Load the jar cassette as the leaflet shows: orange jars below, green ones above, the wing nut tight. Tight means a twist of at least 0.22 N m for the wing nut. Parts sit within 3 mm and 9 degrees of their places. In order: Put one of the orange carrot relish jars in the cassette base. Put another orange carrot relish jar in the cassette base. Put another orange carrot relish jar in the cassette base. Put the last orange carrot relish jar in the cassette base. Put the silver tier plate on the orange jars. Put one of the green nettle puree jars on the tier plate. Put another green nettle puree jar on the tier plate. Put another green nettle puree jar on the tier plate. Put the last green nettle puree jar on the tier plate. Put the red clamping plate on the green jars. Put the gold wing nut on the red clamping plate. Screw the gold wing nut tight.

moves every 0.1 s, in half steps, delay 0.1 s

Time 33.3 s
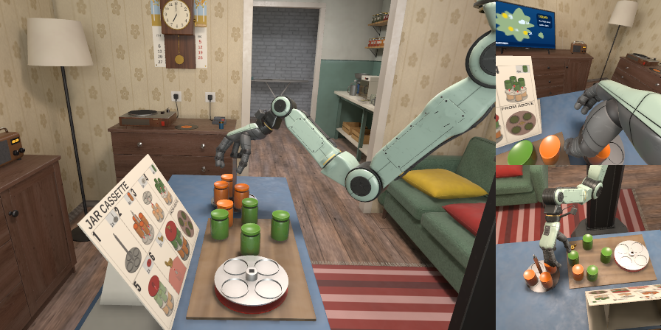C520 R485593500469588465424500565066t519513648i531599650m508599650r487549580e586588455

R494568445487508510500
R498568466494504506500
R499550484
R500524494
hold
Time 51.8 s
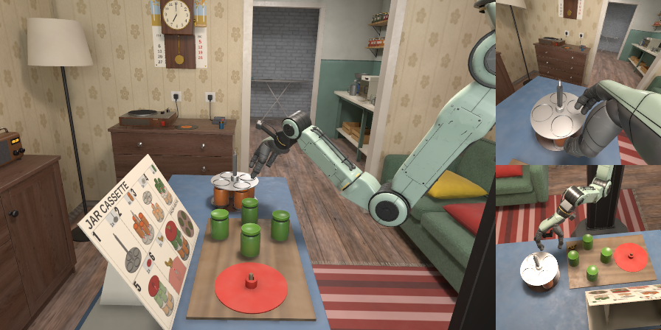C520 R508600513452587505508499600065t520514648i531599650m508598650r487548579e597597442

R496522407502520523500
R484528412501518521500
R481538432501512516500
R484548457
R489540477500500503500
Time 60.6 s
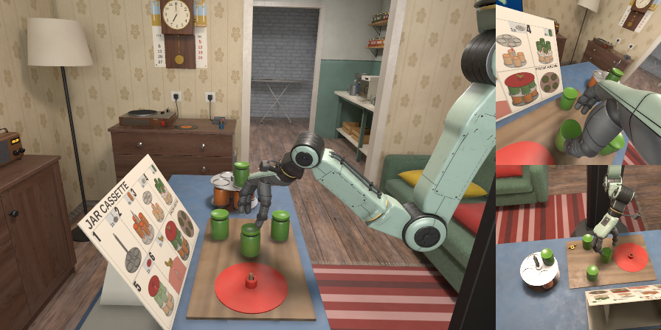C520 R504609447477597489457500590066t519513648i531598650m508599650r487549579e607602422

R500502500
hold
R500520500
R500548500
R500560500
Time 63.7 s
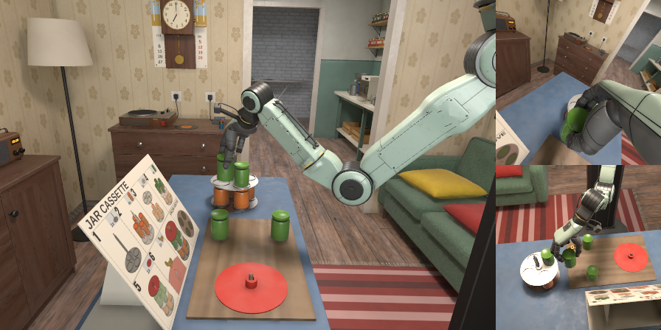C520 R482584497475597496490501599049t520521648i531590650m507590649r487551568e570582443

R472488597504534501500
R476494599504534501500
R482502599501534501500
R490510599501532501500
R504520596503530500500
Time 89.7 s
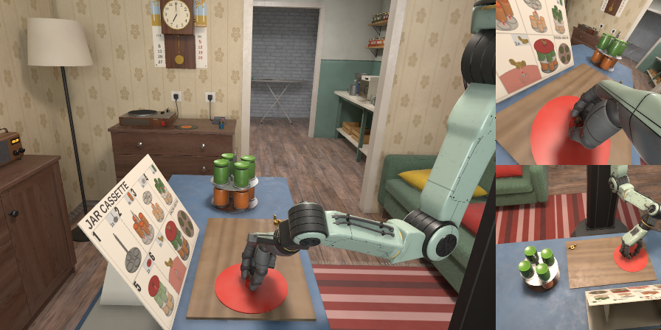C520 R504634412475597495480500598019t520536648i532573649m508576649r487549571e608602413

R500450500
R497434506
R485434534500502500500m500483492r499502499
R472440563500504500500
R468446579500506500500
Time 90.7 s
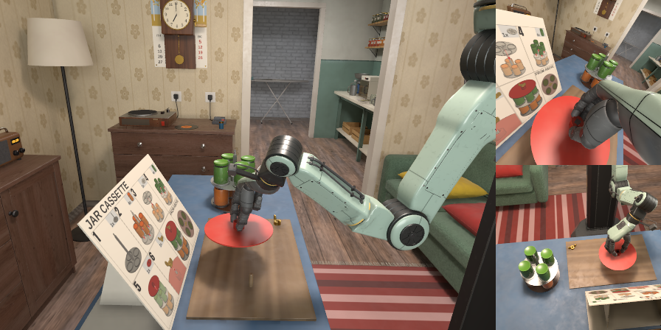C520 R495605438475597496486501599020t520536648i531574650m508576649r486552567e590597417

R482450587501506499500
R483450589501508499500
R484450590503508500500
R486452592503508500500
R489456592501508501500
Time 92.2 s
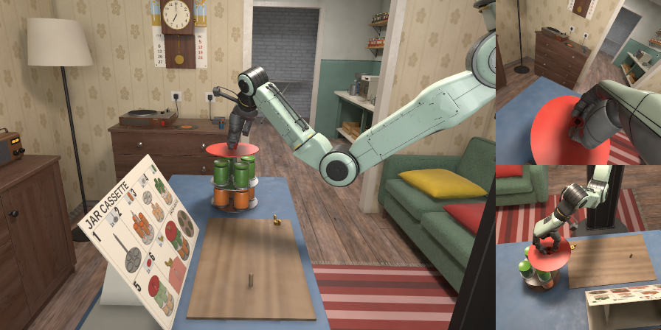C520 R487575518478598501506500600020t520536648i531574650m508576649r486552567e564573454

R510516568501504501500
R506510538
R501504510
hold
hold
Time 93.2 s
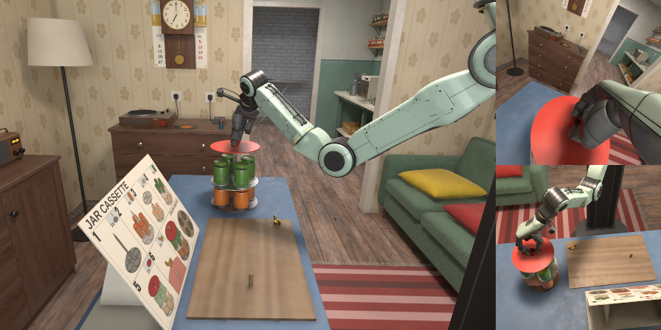C520 R489578533477597503509499600020t520536648i531574650m508577649r486552567e565571461

R500522500
R500524500501500501500
R501524501
R501524499
R501526499
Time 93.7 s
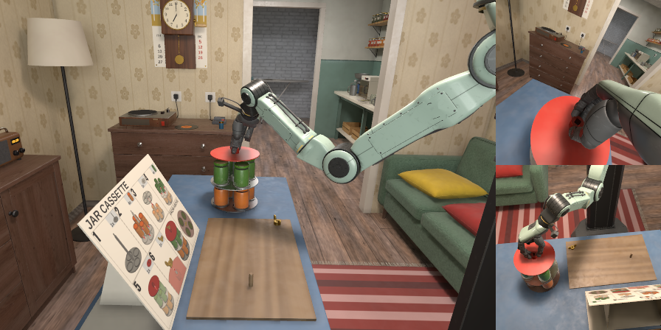C520 R489585533476597504508497600020t520536648i531574650m508576649r486552567e568574459

R501526499
R500520500
R500510500
hold
hold
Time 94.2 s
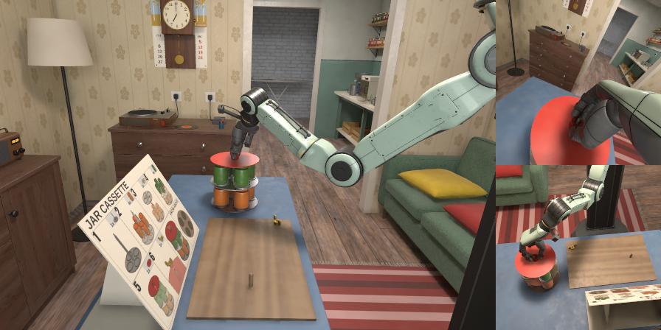C520 R489590533476597505508497600020t520536648i531574650m508576649r486552567e570576458

Rt501516495i499492497m500491496
Rt499500500i500499500m500499500
R500502500t500499500i500501500m500501500
hold
Rt500500499i499501500m500501500
Ri500501500
Rt500499500i500501500m500501500
Rt500496500i500505499m500505499r500500501
R500498500t500495501i500506500m500506500r500498505
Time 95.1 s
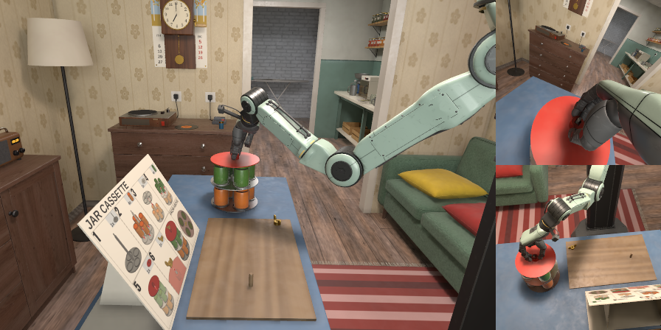C520 R489590533476597505508497600026t519533648i531577650m508579650r486552567e570576458

R500486500500498500500t500497500m500504500r501497508
R500468500499496499500i500502500m500500501r501497508
R503450497499488499500t500501500m500498500r500499506
R504434493500478497500r500499505
R512428486499470496500
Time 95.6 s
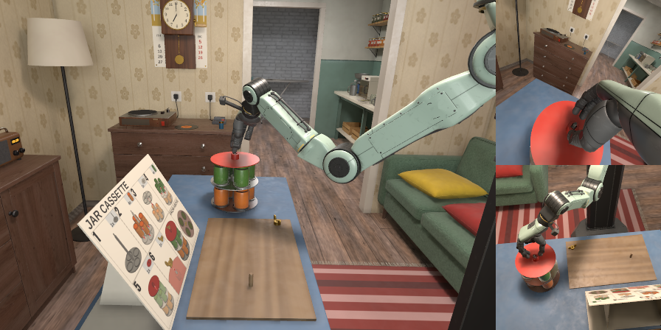C520 R489581532477597503501498600034t519530648i531582650m508583650r487549577e568574460

R520428475499466496500
R527440465500466494500
R535456455500466494500
R540474450499464496500
R545490448499464496500
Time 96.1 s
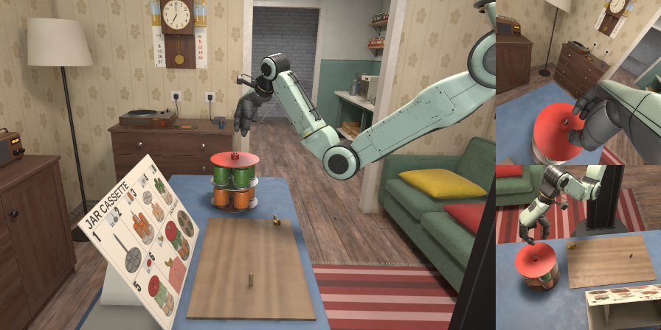C520 R497565523481598497470497595033t519530648i531582649m508582650r487548580e569573463

R545504451500466494500
R543518453499466493500
R542526454499464493500
R540532455500464494500
R539538460501466496500
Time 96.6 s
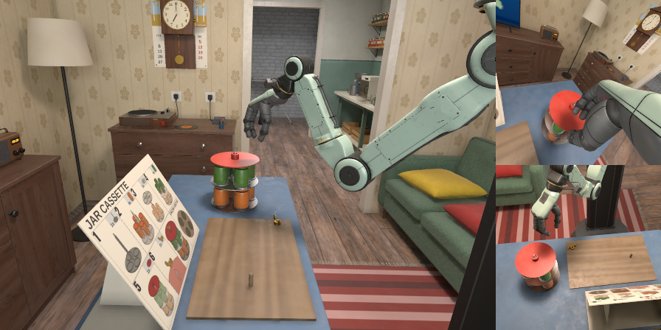C520 R509567509488599493440498580033t519530648i531582649m508582650r487548580e577580460

R537544464500464494500
R534548467500464494500
R532552469500466497500
R530554471500466497500
R527556474501466496500
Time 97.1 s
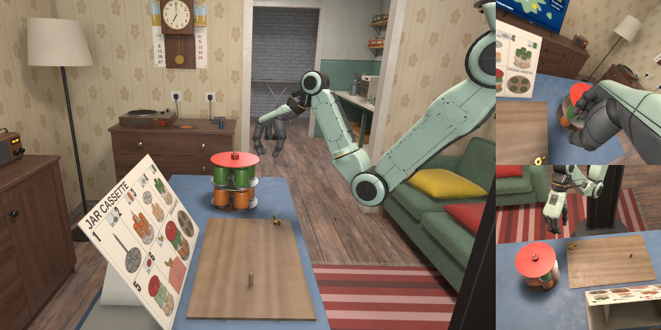C520 R518579500494600492417500555033t519530648i531582649m508582650r487548580e589589455

R524560476503464497500
R522564479503464497500
R519566482503466497500
R517568483503466497500
R513572485504466499500
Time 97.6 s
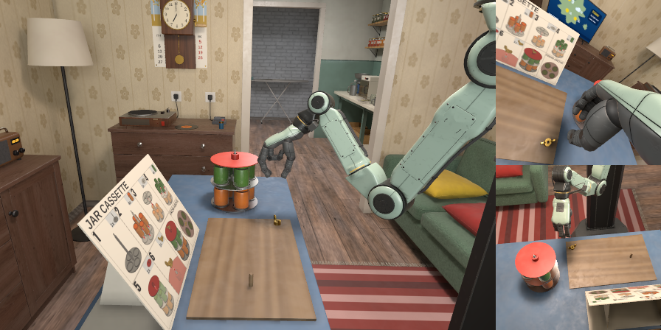C520 R525596494500600495403501524033t519530648i531582649m508582650r487548580e600596449

R509576486504466499500
R507580487504466499500
R504584490503466500500
R504582493503470500500
R501574496503474500500
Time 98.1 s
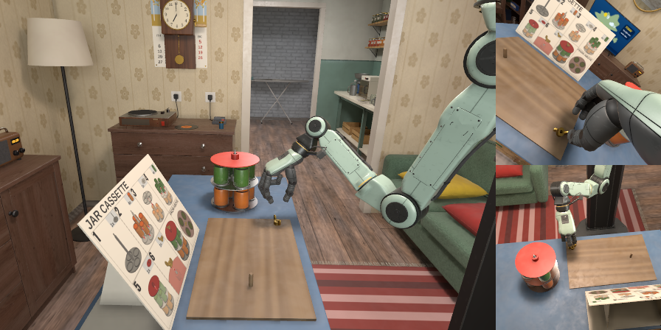C520 R527619491502600499401502489033t519530648i531582649m508582650r487548580e608600443

R500550497503482500500
R499522499
hold
hold
hold
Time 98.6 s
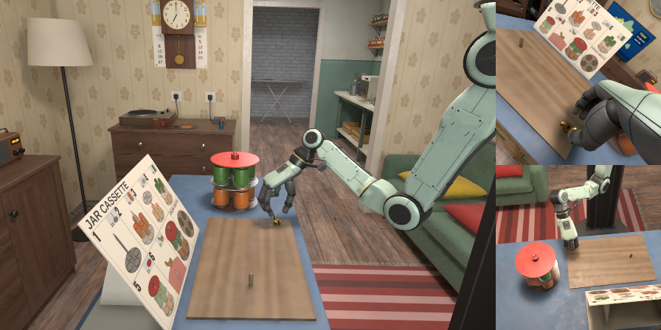C520 R527626490502600500402502481033t519530648i531582650m508582650r487548580e609600442

hold
R501524501
R501546501
R503548500
R500538500
R500524500
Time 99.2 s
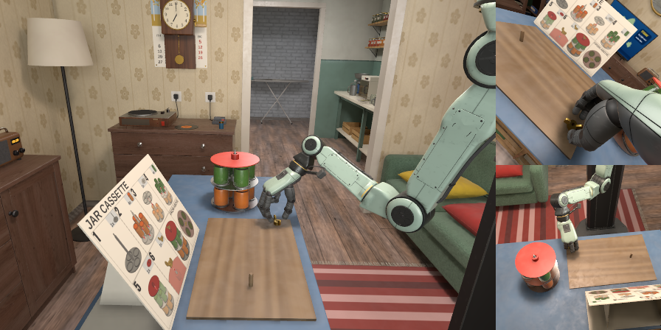C520 R527633490502600500402502481033t519530648i531582649m508582650r487548580e611601440

hold
hold
Rm500499500
Rt500504500i500497500m500496500
hold
Rt500504500i500496500m500496500
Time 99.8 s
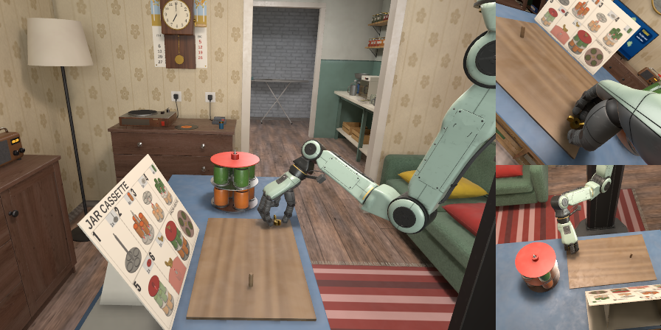C520 R527635490502600500402502481031t520531648i531582650m508581650r487548580e611601440

Rt500503500i500496500m500496500
Rt500503500m500496500
Rt500503500i500496500m500496500
Rt500503500i500496500m500496500
Rt500503500i500496500m500496500
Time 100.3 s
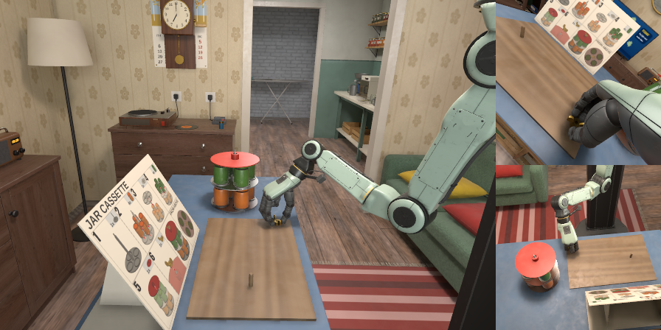C520 R527635490502600500402502481019t520537648i531576650m508574650r487548580e611601440

Rt500503500i500496500m500500501
Rt500499500i500496500m500501500
Ri500496500
Rt500501500i499500500m500499500
Rt500507498i499498499m500496498r500500499
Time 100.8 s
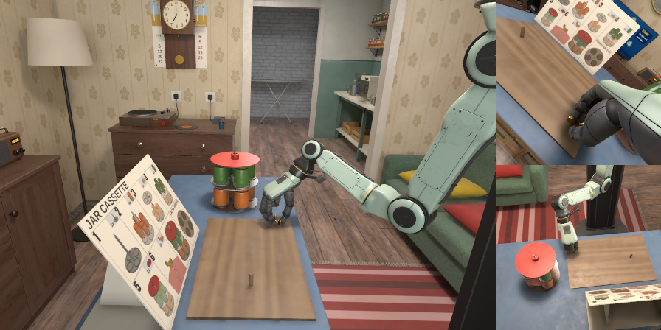C520 R527635490502600500402502481016t520537649i531571650m508574650r487548580e611601440

Rt501514496i499496498m500493497r500500497
Rt501512497m500494498r500500496
Ri499495498
Rr500500496
Rt501511497m499494498
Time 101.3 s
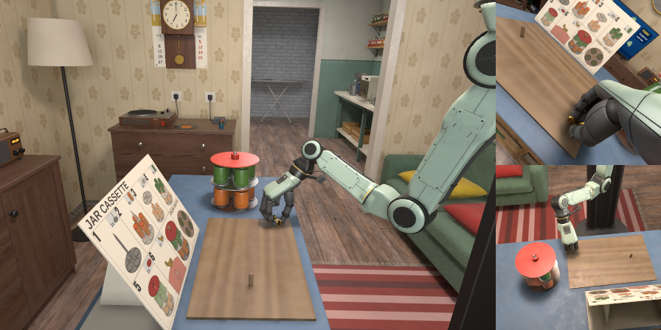C520 R527635490502600500402502481012t520540648i531571649m508572650r487548576e611601440

Rr500500497
Rr500501497
R500498500t501512497i499495499r500501497
R500476500r500501497
R499450501500498500500t501512496i499494498m500494497r500501497
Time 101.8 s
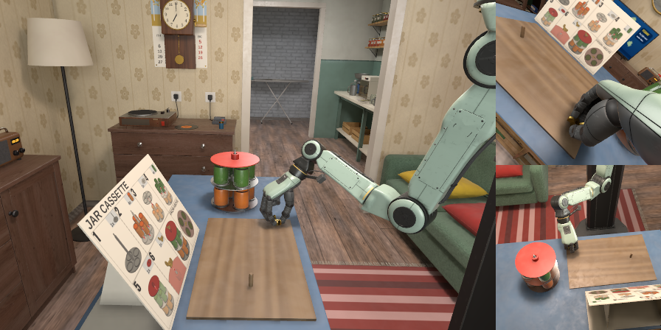C520 R527635490502600500402502481012t520540648i530571649m508571650r487549571e611601440

R494426506500496500500r500501498
R489414511500494500500t501513496i499493498m500493497r500502499
R478412524500490500500t501514496i499493498r500502499
R470414535497484500500
R464418543497482500500
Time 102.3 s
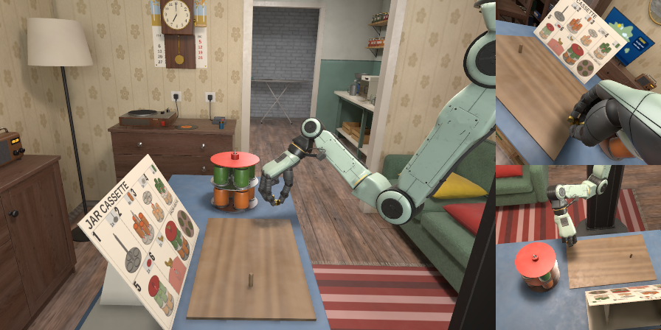C520 R525615493501600501403502477011t520540648i531571650m508571650r487551568e604597448

R463422548500480500500
R460426550500478500500
R457428553499478501500
R453432554499480501500
R451436556500480503500
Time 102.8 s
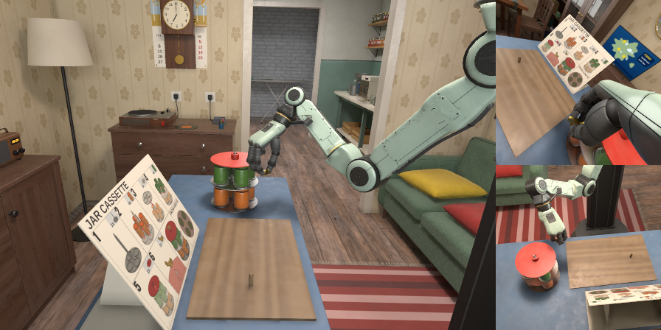C520 R514593506501600500409501458011t519540648i531571650m508571650r487552567e587582468

R450446557501482501500
R447456557501484501500
R448472553500488503500
R454486547501492501500
R457494545501496501500
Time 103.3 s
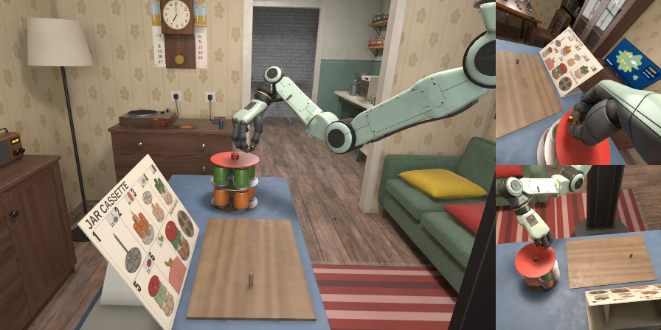C520 R500579522500600499418500443011t519540648i531571650m508571650r487552567e573558485

R458500540501498501500
R463510536
R468512528
R483508514
hold
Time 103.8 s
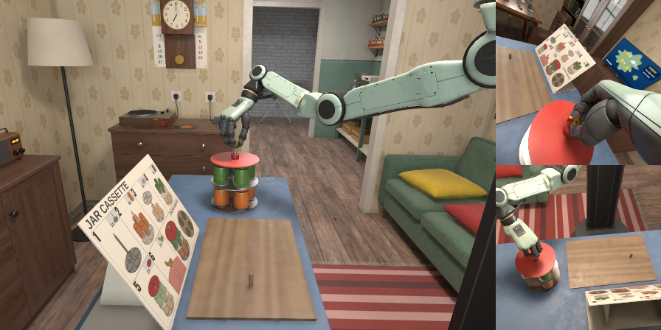C520 R490580532501600499419500441011t519540648i531571650m508571650r487552567e566539492

hold
hold
R500504500501500501500
hold
R501508501
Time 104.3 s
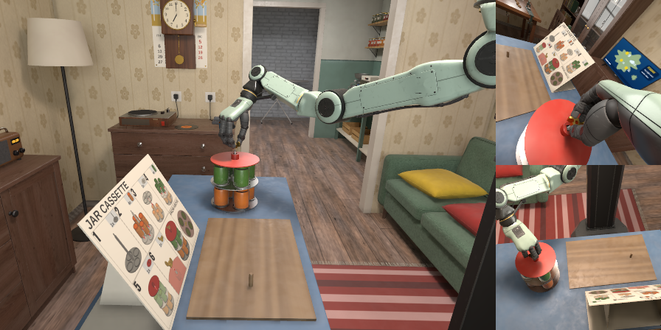C520 R489580533500600500419500441011t519540648i531571650m508571650r487552567e566540491

R503514503
R503518503
R501518501
R500512500
hold
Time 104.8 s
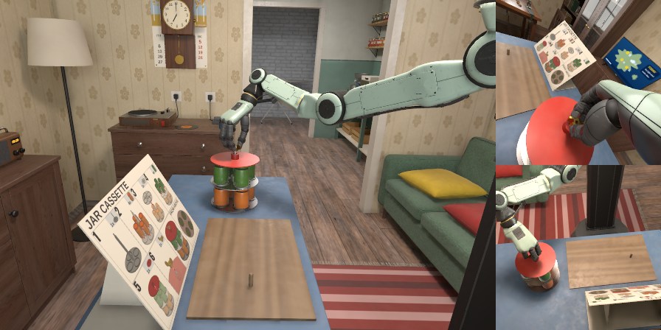C520 R489583533500600500419500441011t519540648i531571650m508571650r487552567e567541491

hold
R500506500
R500510500500502500500
R500510500500520500500
R500506500500538500500
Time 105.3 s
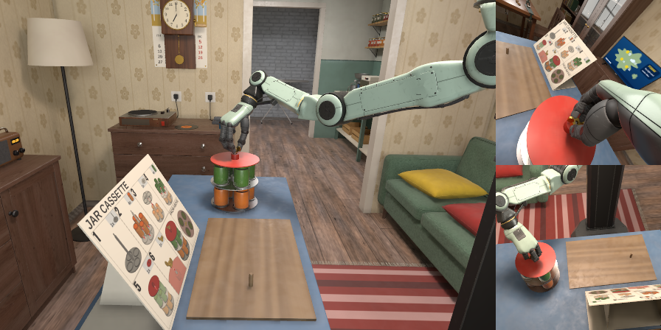C520 R489584533500600500418500443011t519541648i531571650m508571650r487552567e567541491

R501506499500546500500
R500506500500550500500
R500506500500560500500
R500506500500570500500t502512496i499494498
R500506500500554500500t501506499i499497499m500497499
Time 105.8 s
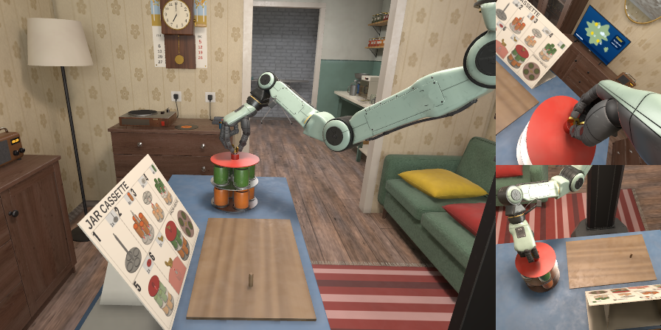C520 R489584533500600500401500490011t519541648i531570649m508572650r487552567e572559483

R500506500500524500500t500499500i500501500m500501500
hold
Ri500501500m500501500
Rt500499500i500501500m500501500
Rt500498500i500502500m500502500
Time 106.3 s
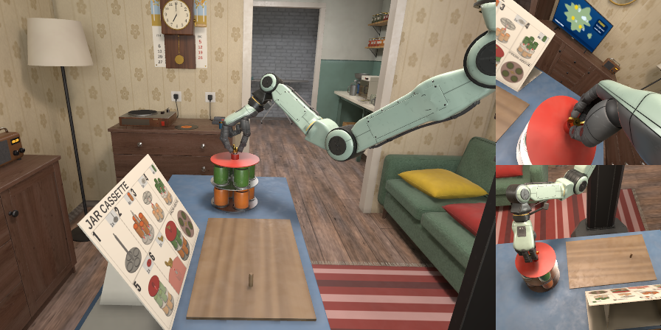C520 R489585533499600500400499507015t519538648i531572650m508573650r487552567e574565479

Rt500494500i500507500m500507500r500499502
Rt501491500i500511500m500510500r500498506
Rt501489500i500512500m500511500
Rt501490500i500510500m500509500r500499507
Rr500499506
Rr500499506
